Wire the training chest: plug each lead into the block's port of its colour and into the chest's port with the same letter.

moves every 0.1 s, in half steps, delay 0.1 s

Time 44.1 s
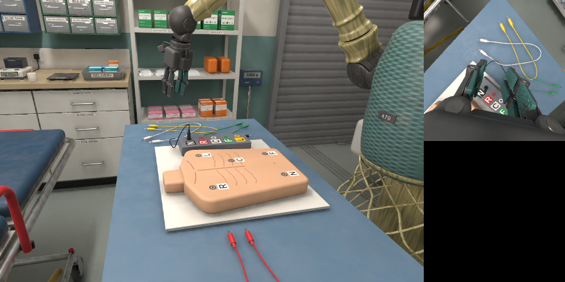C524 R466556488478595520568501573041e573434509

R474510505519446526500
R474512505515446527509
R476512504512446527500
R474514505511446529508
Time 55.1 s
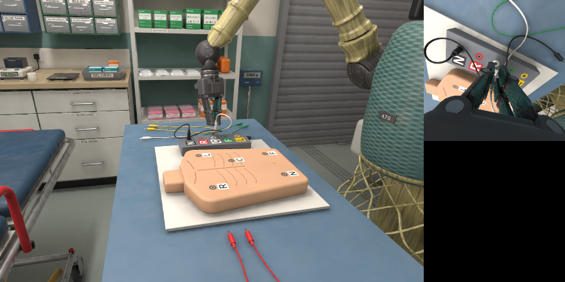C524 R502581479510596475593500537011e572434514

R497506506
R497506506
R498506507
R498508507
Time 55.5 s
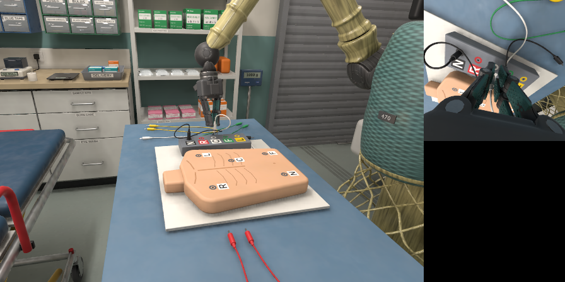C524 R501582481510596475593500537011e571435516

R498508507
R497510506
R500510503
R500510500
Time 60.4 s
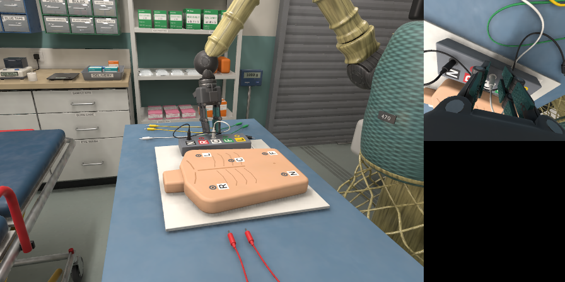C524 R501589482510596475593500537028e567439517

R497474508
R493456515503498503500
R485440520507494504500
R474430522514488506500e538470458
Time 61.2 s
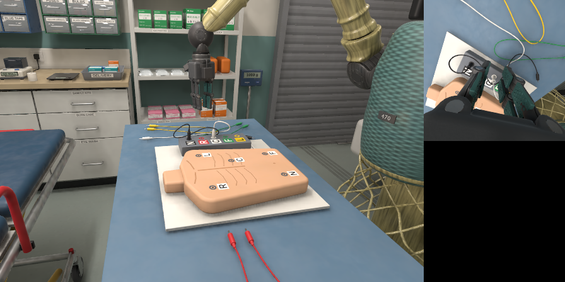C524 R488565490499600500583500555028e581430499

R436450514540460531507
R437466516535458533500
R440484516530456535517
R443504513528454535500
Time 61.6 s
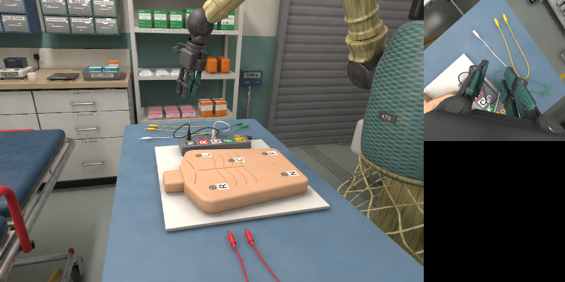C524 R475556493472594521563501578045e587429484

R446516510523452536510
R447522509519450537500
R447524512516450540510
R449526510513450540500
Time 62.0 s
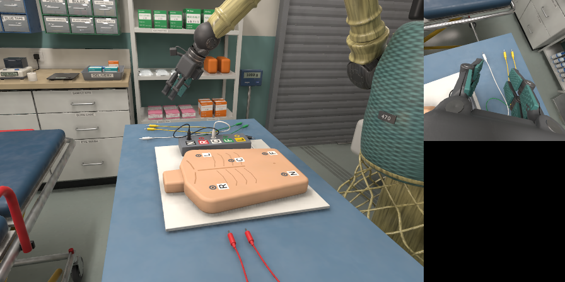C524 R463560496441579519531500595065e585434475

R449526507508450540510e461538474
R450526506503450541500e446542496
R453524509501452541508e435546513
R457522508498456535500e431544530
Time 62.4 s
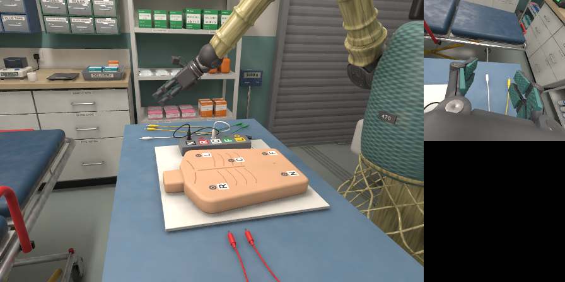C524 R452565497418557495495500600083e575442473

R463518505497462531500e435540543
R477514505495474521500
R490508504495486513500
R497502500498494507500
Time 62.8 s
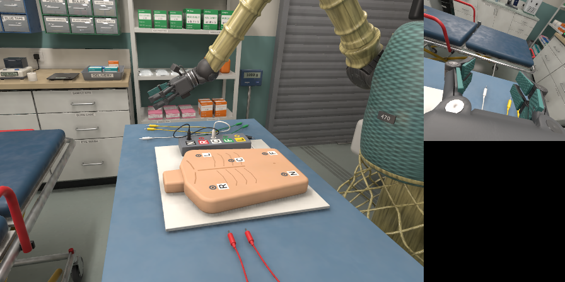C524 R446568498413543477475500597083e565448481

R497502497500496503503
hold
hold
hold
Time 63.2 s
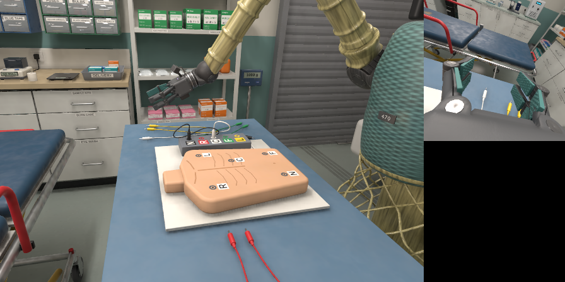C524 R446568498413542475473500596086e564449482

hold
hold
hold
R503512500500500503492
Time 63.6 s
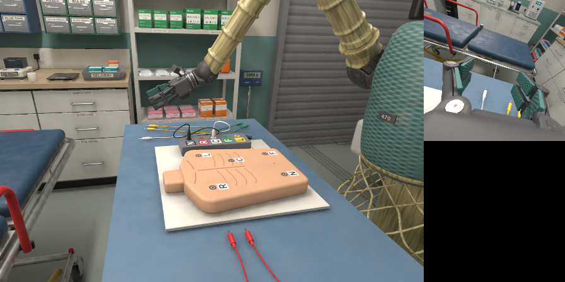C524 R446568498413542475473500596086e564449482

R507526499498502507473
R510552496497502511500
R513574496495502513482e454564475
R509588497497502514500e445576483
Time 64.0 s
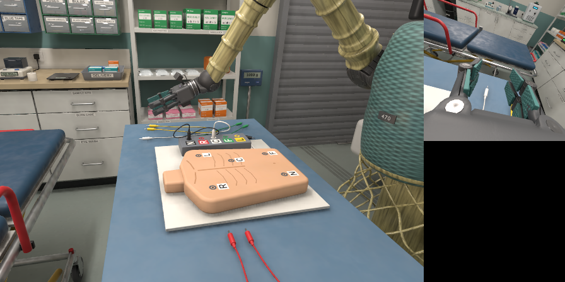C524 R448579497410536476474500597047e558458477

R501588499498502513493e445584483
R493574498497502508500e458582468
R489556497e473574454
R487532495500500503500e485548467
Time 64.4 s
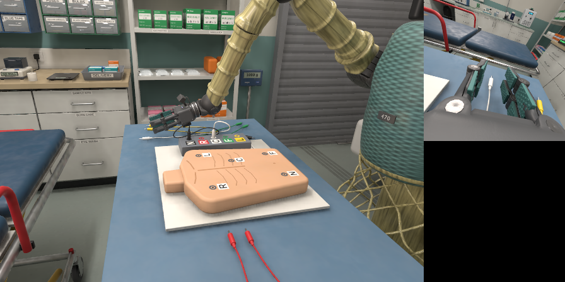C524 R447595497408530476475501597040e548475470

R492516497
R496508501
hold
hold
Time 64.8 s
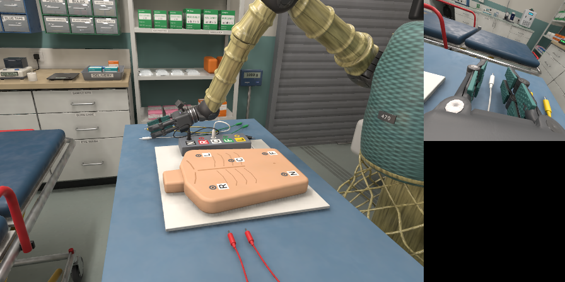C524 R445597497407529476475500597040e547478469

R501500499
hold
R500500500
hold
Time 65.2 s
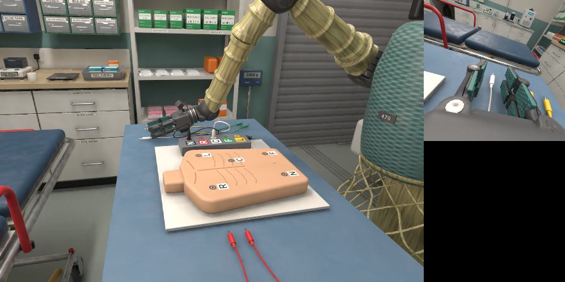C524 R445598497407529476475500597040e547479469

hold
hold
R500500500500500500486
R497502500
R493506498
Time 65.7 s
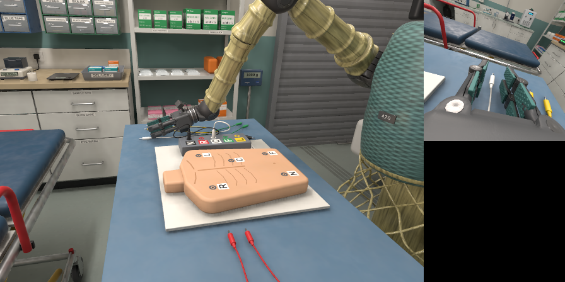C524 R445598497407529476475500597026e547479469

R493508498
R493508498
R493506498
R493506498
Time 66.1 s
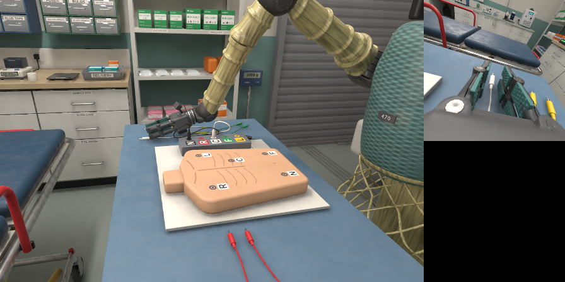C524 R443599497407529476475500597026e546481469

R493508498
R493506498
R494504500
R494504500
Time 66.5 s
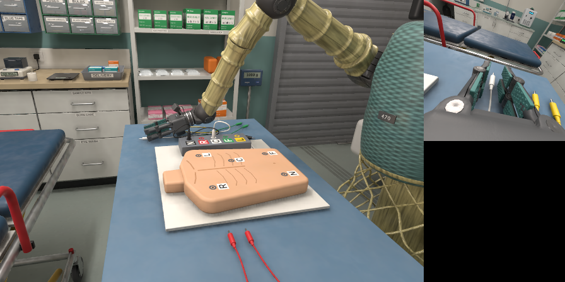C524 R442601497407529476475500597026e545482469

R493504498
R493506498
R503500500
hold
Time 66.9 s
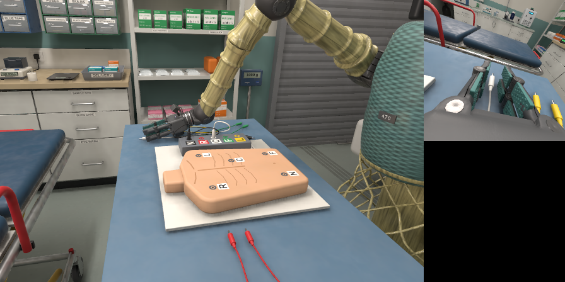C524 R441601497407529476475500597026e545483469

hold
hold
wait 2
R499500499500500500474
hold
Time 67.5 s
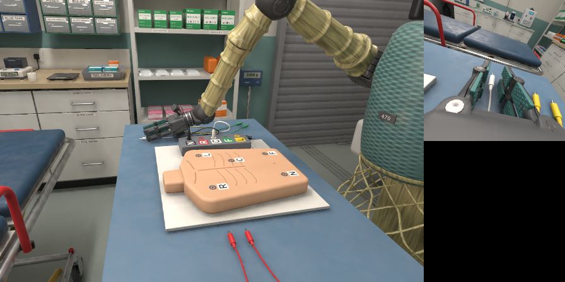C524 R441601497407529476475500597022e545483469

hold
R501498499
hold
hold
R500490500
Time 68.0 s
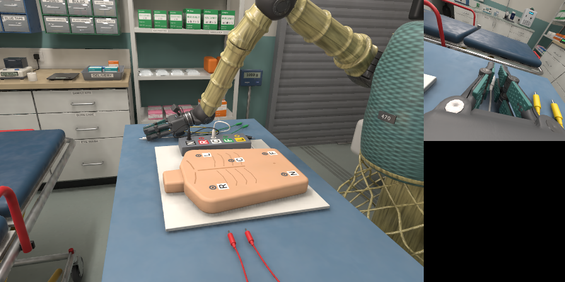C524 R441601496407529476475500597011e545483469

R501478501
R506456500500502497500
R513438499500506492500e538436494
R525418501503514483500e565406484
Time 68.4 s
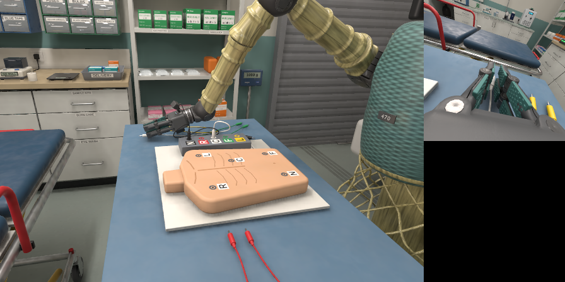C524 R442595497408530477476500597011e549475468

R538404502506522475500e590388475
R552396502505530468500e611376477
R561396503504536460500e622376491
R565400501501538458500e621380517
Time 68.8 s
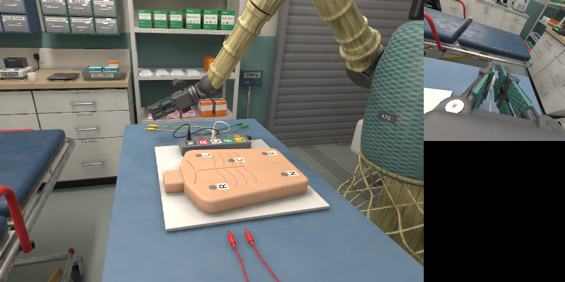C524 R451574497413548494494501600011e572450464

R568400501498538458500
R575412492494538456500
R585426479491540456500
R596448464488540456500
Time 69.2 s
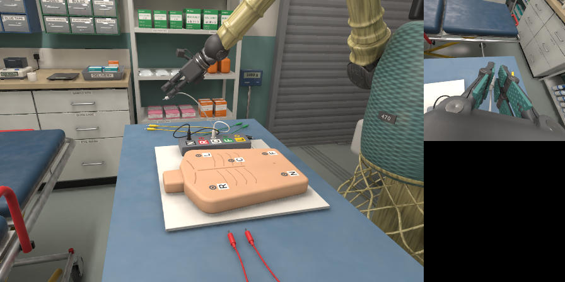C524 R466554496433573515523501597011e594429474

R606466448485540456500e563458528
R609478440482540459500
R609486432478540460500
R596496421474540461500
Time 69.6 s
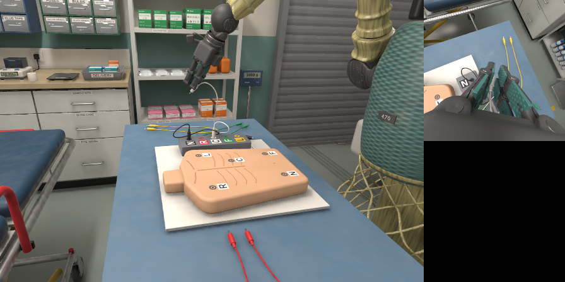C524 R489547486463591521551501586011e607421478

R578506411472540463500e497494520
R556518396471540464500e473506512
R539526379468540467500e456516512
R529530375464540471500e446520516
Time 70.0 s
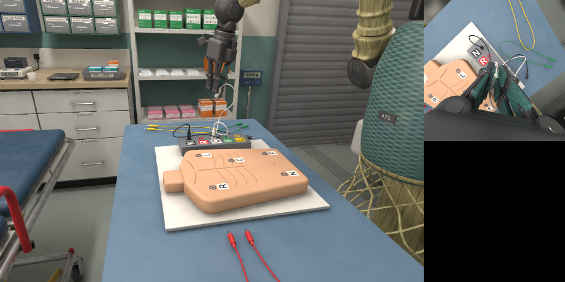C524 R505549466492599508574500567011e604422480

R525532376461540474500e444520520
R522538390466534480500
R522548401471528484500
R521560424478520491500
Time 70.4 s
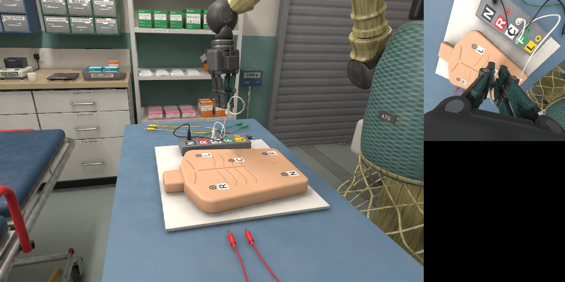C524 R510557441509598484589499545011e593426482

R521568450487512495500e459524498
R520570466493506498500e465524489
R519564476e471522487
R514546486e478518491
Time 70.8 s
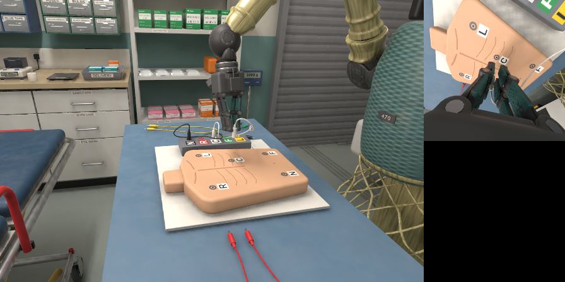C524 R515571430510596475592500538011e586431481

R509526495e487510495
R506514497e493506496
R503506497
hold
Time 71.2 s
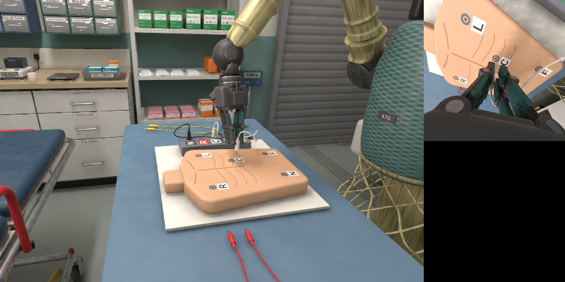C524 R516577429510596475593500538011e584433480

R500500500
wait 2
R500500500
R498502504
R496506507
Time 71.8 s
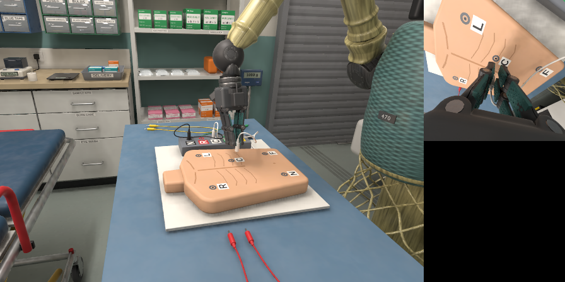C524 R516577429510596475593500538011e584433480

R496508507
R496506507
R497506508
R497506508
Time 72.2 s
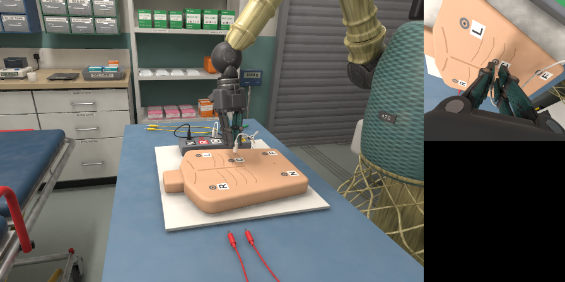C524 R515579431510596475593500538011e582433481

R496508507
R497506506
R497506506
R497506506
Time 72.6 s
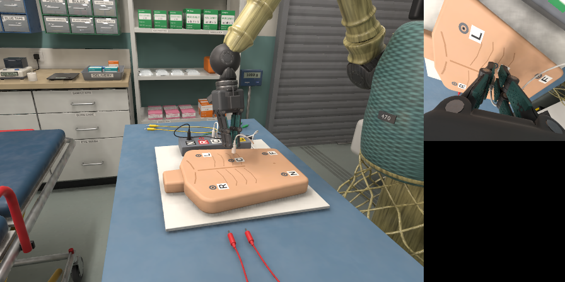C524 R514580433510596475593500538011e580434482

R496506507
R496508507
R497508506
R498508504
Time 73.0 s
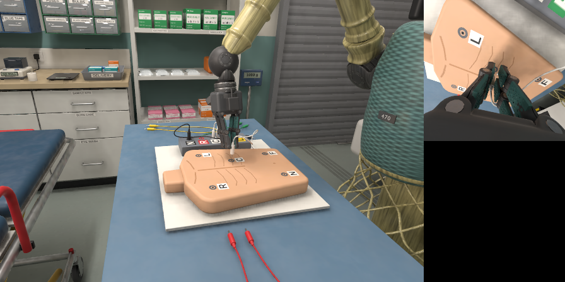C524 R513582434510596475593500538011e579435483

R498508504
R500510503
R500510500
R500512500
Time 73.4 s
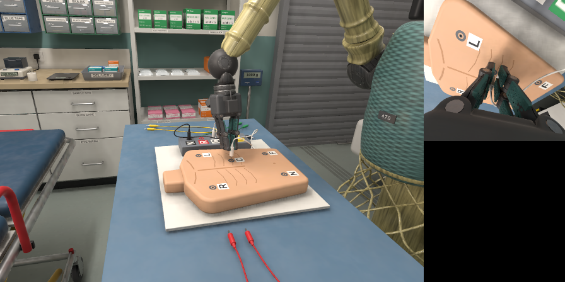C524 R513584435510596475593500538011e577436483

R500512500
R500510500
hold
hold
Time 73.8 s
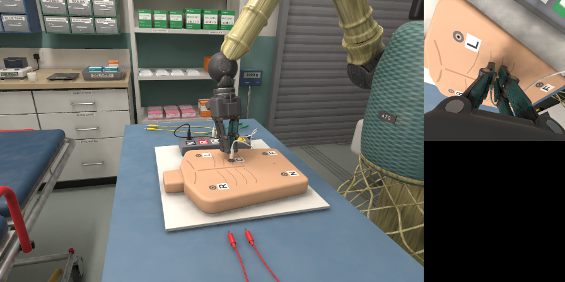C524 R513586435511596475592500538011e576437483

hold
R500502500
R500506500
R500510500
R500512500e497506489
R500514500
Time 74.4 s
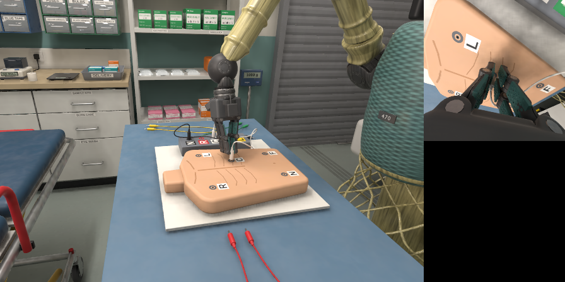C524 R513587435511596474593500538011e575438483

R500516500
R500518500
R500518500
R500518500
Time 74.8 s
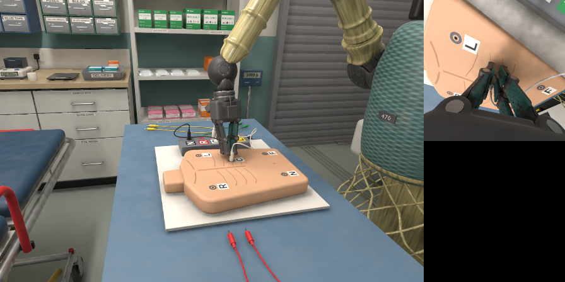C524 R513588435511596474592500538011e574438484

hold
hold
R500508500
R501498499
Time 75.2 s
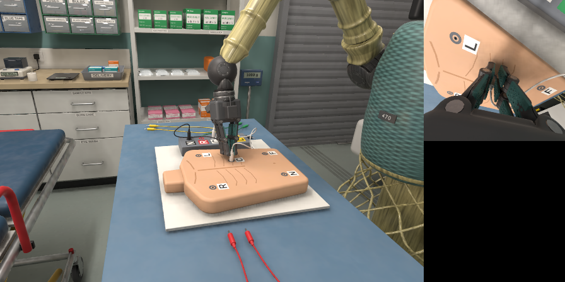C524 R513588435511596473592500538011e574438484

R501496499
hold
hold
R500498500499500499517
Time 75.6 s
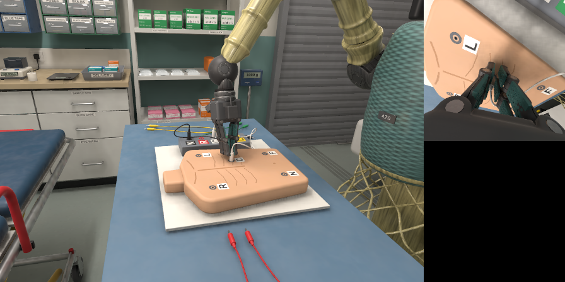C524 R513588435510596475593500538011e575438482

hold
hold
hold
R500498500
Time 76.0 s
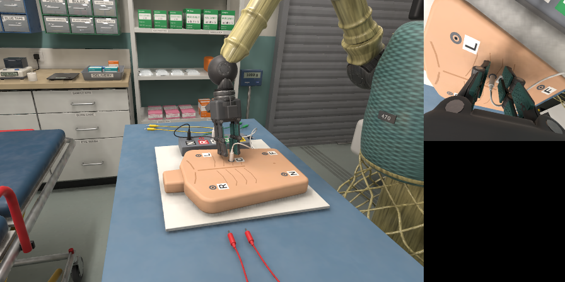C524 R513588435510596475593500538028e575438483

R498488504
R498476510
R498456518503504500500
R498440527507508502500e551466493
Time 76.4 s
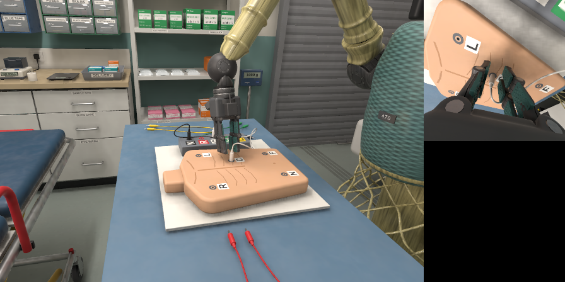C524 R513584436510596475593500537028e578435484

R502428540513516505500e576458472
R509424553520526506500e599456450
R518424565530538505500e615464423
R523434567532544505500e603474431
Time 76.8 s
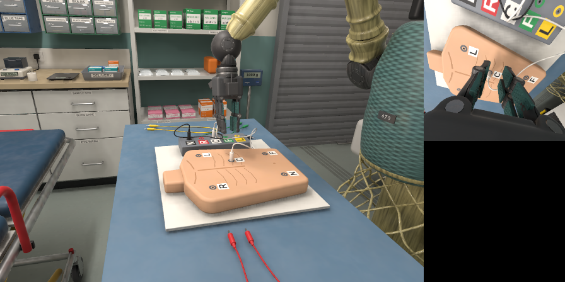C524 R514568446504599484597500522028e598426475

R515460544523530503500e551482487
Re499488537
R497502506503502497500e475490557
Re470492564
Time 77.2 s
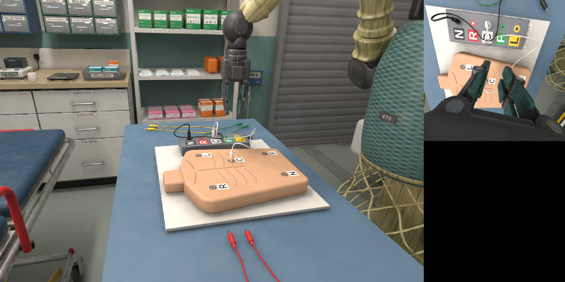C524 R516561454500600497600500505028e602423479

Re472494566
Re473496565
Re472498566
Re470502564
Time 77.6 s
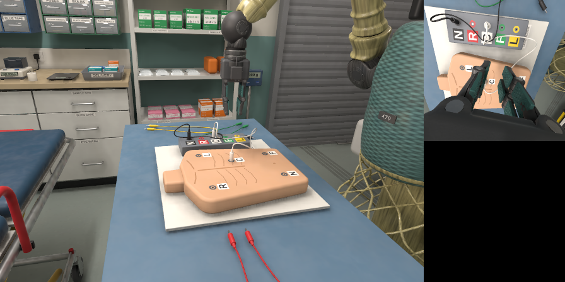C524 R516561454501600497600499505028e596422493

R501500499e472504563
Re472506563
Re470510564
Re469512563
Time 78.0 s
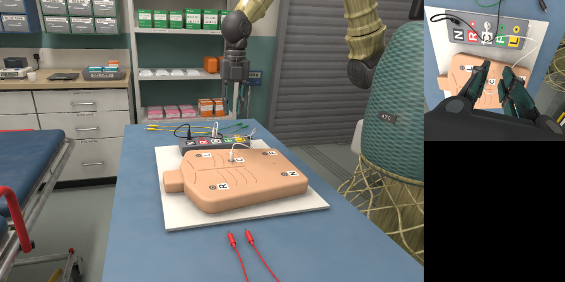C524 R516561454501600497600499505028e590423507

Re469514563
Re468518564
Re466522566
Re466524566
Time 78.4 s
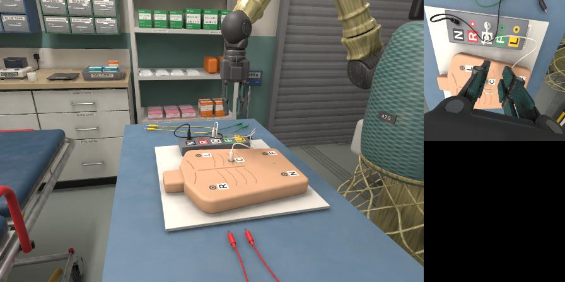C524 R516561454501600497600499505028e583427521

R500500500e465528564
Re466532563
Re465536562
Re463538563
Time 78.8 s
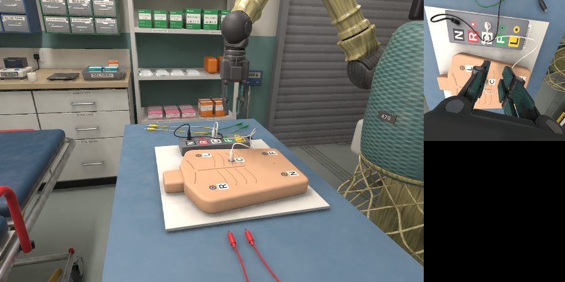C524 R516561454501600497600499504028e575434534

Re462542561
R505492511507510502503e476532550
R515472541520532500500e515492513
R524466560530548496505e543458473
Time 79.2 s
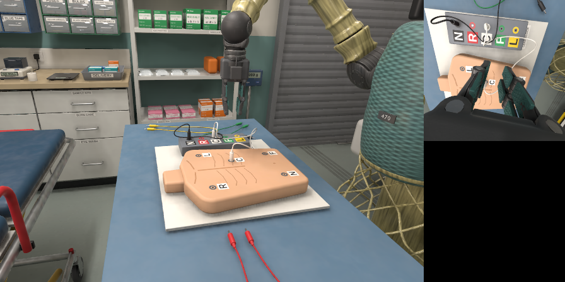C524 R517560456501600501600499498031e572438543

R527474560531556495500e543456453
R524492557530558491507
R521504557527558488500
R522508554526558486506
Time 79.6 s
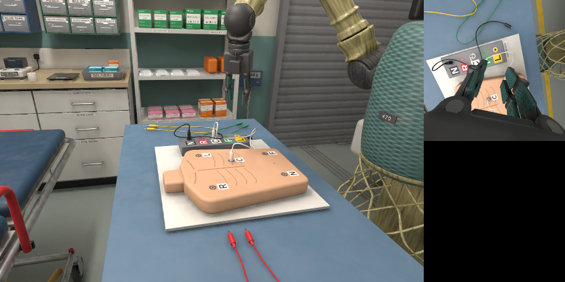C524 R522556470510597520591499458043e579431534

R524508551523560483500
R523508550520560481507e488506484
R520510553519560479500e483510497
R520510553517560478507e483514505
